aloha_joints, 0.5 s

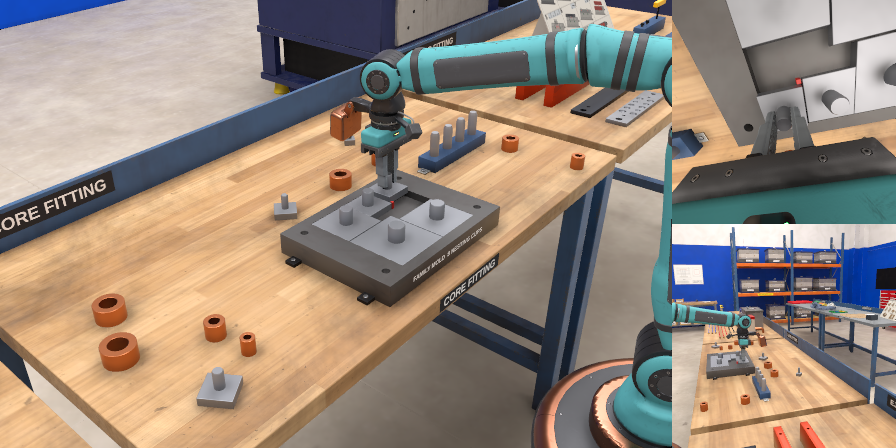R joints -16 2 100 1 79 17, 648 176 935, -3 0 -100, 1 100 0, 20. Camera -150 1231 1619, 57 -64 -51, -75 -66 -2
[-0.286, 0.043, 1.740, 0.013, 1.384, 0.295, 0.18]

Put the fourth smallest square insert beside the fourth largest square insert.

[-0.290, 0.034, 1.770, 0.003, 1.334, 0.301, 0.01]
